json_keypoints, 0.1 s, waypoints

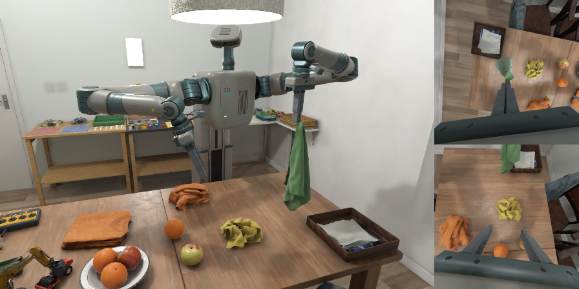R 408 -357 300, 16 34 -93, 91 -41 0, 80. L 510 26 470, 0 -1 -100, 10 -100 1, 1. Base. Camera 1235 -797 712, -81 50 -32, 52 85 0
{"right": {"points": [389.2, -398.1, 411.4, 362.3, -336.5, 300.1, 453.4, -377.4, 300.3]}, "left": {"points": [509.4, 26.5, 590.2, 510.9, 15.2, 470.3, 508.8, 36.4, 470.1]}, "base": [0.0, 0.0, 0.000]}

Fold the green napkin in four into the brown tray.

{"right": {"points": [389.7, -397.8, 412.4, 362.7, -336.5, 301.0, 454.0, -376.8, 301.5]}, "left": {"points": [509.6, 26.6, 591.2, 511.1, 16.0, 471.3, 509.1, 35.9, 471.1]}, "base": [0.0, 0.1, 0.000]}
